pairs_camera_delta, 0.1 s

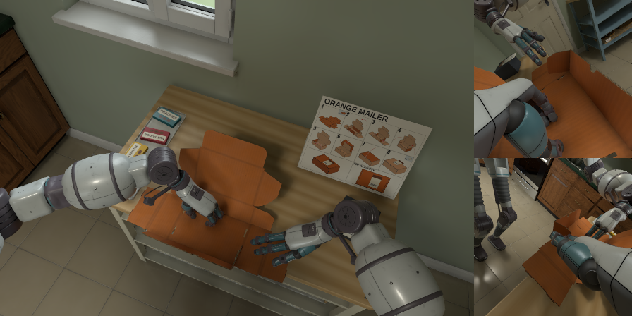R 181 281 962, 3 57 82, -100 -4 6, 35, tips 73 128 91, 38 178 119, 6 189 126. L -116 195 1049, -6 56 83, -95 -30 13, 35, tips 21 -30 153, 29 -85 154, 6 -85 154. Base. Camera 1823, 6 -57 -82

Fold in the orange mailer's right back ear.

R: position x=+38 y=+9 z=+6 rotation rx=-1.1 ry=+5.2 rz=+4.3 grip=-1 index index_x=+0 index_y=+0 index_z=+0 middle middle_x=+0 middle_y=+0 middle_z=+0 | L: position x=-2 y=+8 z=+10 rotation rx=-0.2 ry=+0.0 rz=+0.2 grip=-1 thumb thumb_x=+1 thumb_y=-1 thumb_z=+0 index index_x=+0 index_y=+0 index_z=+1 middle middle_x=+0 middle_y=-1 middle_z=+0 | base forward=+0 left=+0 turn_left=+0.0
